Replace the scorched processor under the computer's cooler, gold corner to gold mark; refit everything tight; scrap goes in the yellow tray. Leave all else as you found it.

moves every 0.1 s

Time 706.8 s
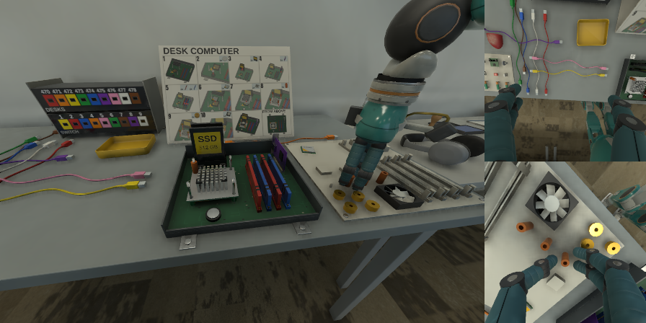C533 R557551313500600500439500421023t500480645i512520646m488520647e616463279 L395480314500600500599500514126t500575645i512426647m488426647e377445245 E492533

R500478500
R500468500e502481496
R494465500t500501500
R483468501500501500500t500504499i500498500m500497499
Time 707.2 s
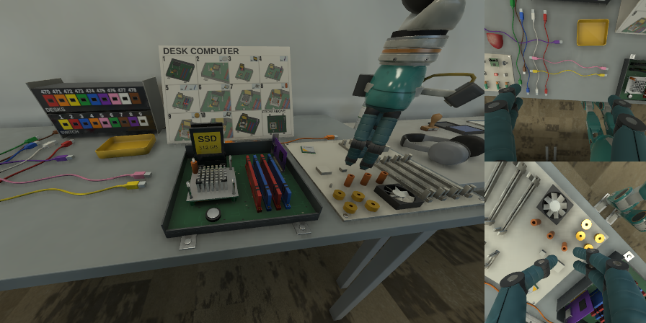C533 R555538314500600500439500421023t500480645i512520646m488519647e616456278 L395480314500600500599500514126t500575645i512426647m488426647e377445245 E492533

R470478502500505500500t500503500m500497500
R459489502500509500500t500502500i500499500m500498500
R452497503500510500500t500505498i500496499m500496499
R448500504500510500500t500501500i500499500m500499500
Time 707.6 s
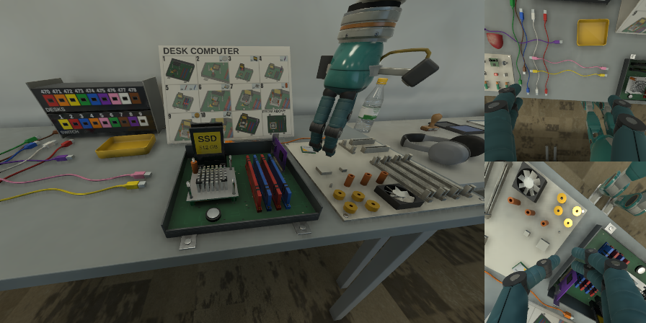C533 R539534314500600500431500428017t500484645i512518646m488517646e606456286 L395480314500600500599500514126t500575645i512426647m488426647e377445245 E492533

R447500503500510500500t500504499i500497499m500497499e456504525
R446500503500510500500t500499501i500501501m500501501e454503522
R447500503500510500500t500503499i500497499m500497499e453504519
R447501503500510500500t500497501i500500501m500501501e453505516
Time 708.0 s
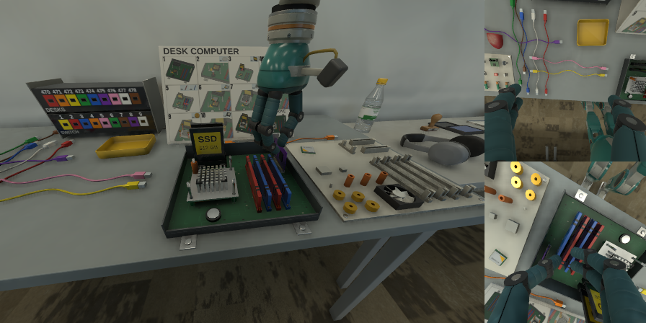C533 R514534316501600500420500440012t500486644i512515646m488515646e586458296 L395480314500600500599500514126t500575645i512426647m488426647e377445245 E492533

R447500503500510501500e452505512
R447499504500510501500e451504509
R448500503501510501500
R449502503501511500500
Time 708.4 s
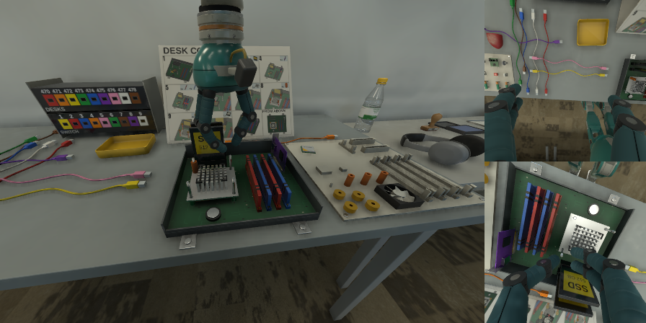C533 R491534318500600500412500453016t500483645i512516647m488516647e565460300 L395480314500600500599500514126t500575645i512426647m488426647e377445245 E492533

R454503503500510500500
R461509502500507501500
R474515501
R489520501501501500500
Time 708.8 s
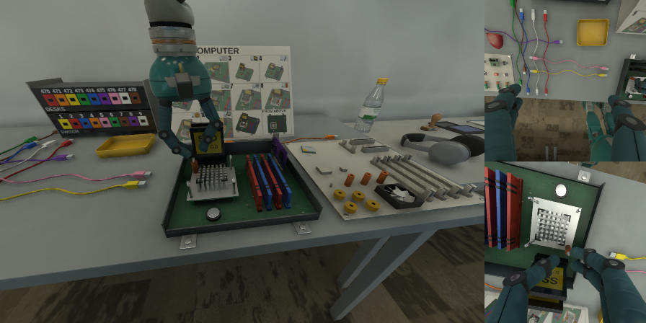C533 R477538318500600500408500461016t500483645i512516647m488516647e548465299 L395480314500600500599500514126t500575645i512426647m488426647e377445245 E492533

R498521501
R501518500
R501511500
Re500499500
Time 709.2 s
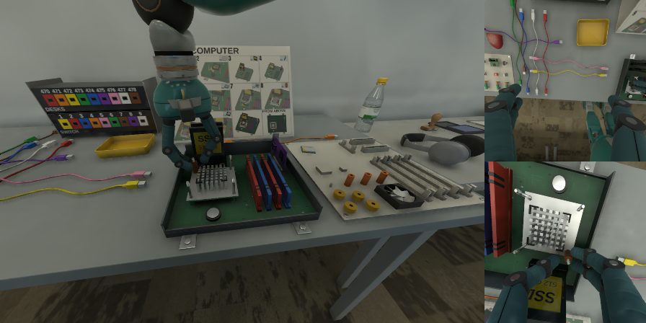C533 R477545319501600500408501461016t500483645i512516647m488516647e546469299 L395480314500600500599500514126t500575645i512426647m488426647e377445245 E492533

R500501500
hold
hold
Rt500505500i500495500m500495500
R500500500499500501500
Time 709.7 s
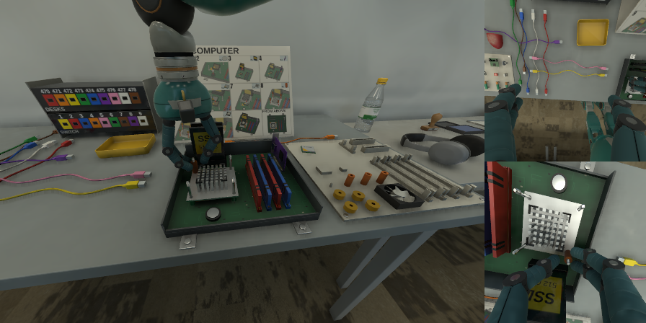C533 R477545319501600500408501461014t500484645i512515647m488515647e546468299 L395480314500600500599500514126t500575645i512426647m488426647e377445245 E492533

Rt500505500i500495500m500495500
R500500500500500500500t500503499i500497499m500497499
R500500500t500500501i500499500m500499500
R500499500t500500501i500499500
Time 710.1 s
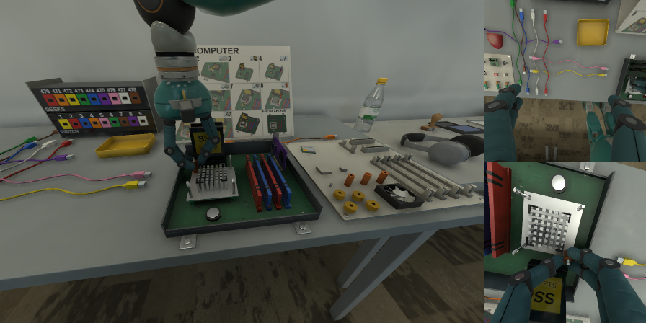C533 R477545319500600500408500461005t500489645i512511646m488511647e546468299 L395480314500600500599500514126t500575645i512426647m488426647e377445245 E492533

R500492500
R500484500t500501500
R500476500
R503472500
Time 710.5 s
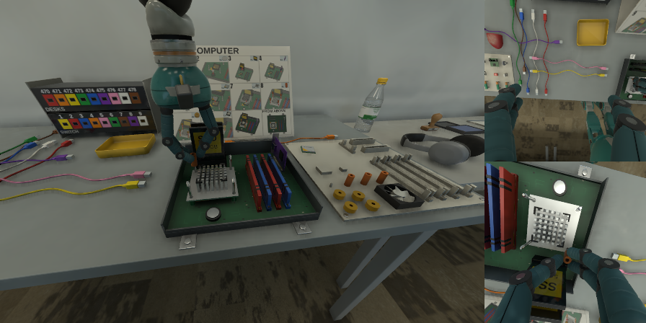C533 R477539319500600500408500461005t500489646i512511647m488511647e547465299 L395480314500600500599500514126t500575645i512426647m488426647e377445245 E492533

R518479499
R534489497e536488503
R547496496e546490502
R552498496
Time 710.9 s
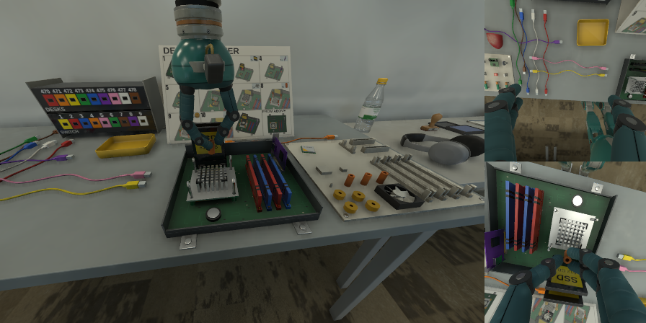C533 R489533318500600500408500461005t500489646i512510647m488511647e561460300 L395480314500600500599500514126t500575645i512426647m488426647e377445245 E492533

R553501496
R553501496
R553500496
R553500496e548492485
